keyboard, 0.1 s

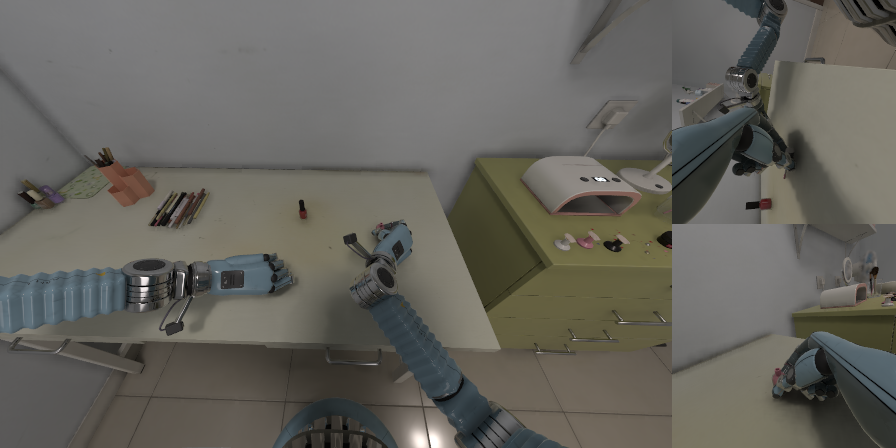R 130 485 415, -37 64 67, 83 -9 54, 0, tips 18 72 127, 16 108 127, 6 68 81, -10 62 67, -21 61 58. L -147 493 277, 2 77 64, -100 0 2, 0, tips 18 -77 127, 16 -104 128, 7 -68 82, -9 -63 71, -21 -60 62. Camera 509, 0 74 67, 100 0 0

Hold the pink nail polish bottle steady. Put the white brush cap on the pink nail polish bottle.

R> ring 0 0 -1 little 0 0 -2 L> r1 thumb 0 1 0 index 0 -1 1 little 0 0 -1
